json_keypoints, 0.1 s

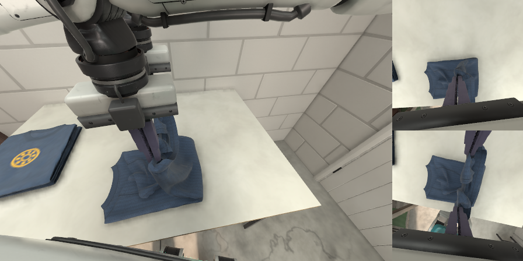R 299 128 257, 0 0 -100, 38 -93 0, 4. L 462 187 256, -1 1 -100, 37 -93 -1, 4. Base. Head 8 46. Camera 150 11 503, 69 10 -72, 14 -99 0
{"right": {"points": [299.6, 128.5, 376.7, 294.8, 139.7, 256.7, 304.0, 117.0, 256.7]}, "left": {"points": [462.7, 186.0, 375.8, 466.6, 175.5, 255.7, 457.5, 197.8, 255.9]}, "base": [0.0, 0.0, 0.000], "head": [0.141, 0.799]}

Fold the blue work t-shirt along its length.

{"right": {"points": [302.7, 120.8, 376.7, 299.0, 130.1, 256.7, 306.1, 111.3, 256.7]}, "left": {"points": [467.2, 175.6, 375.8, 471.1, 163.5, 255.8, 462.3, 187.1, 255.8]}, "base": [0.0, 0.0, 0.027], "head": [0.142, 0.799]}
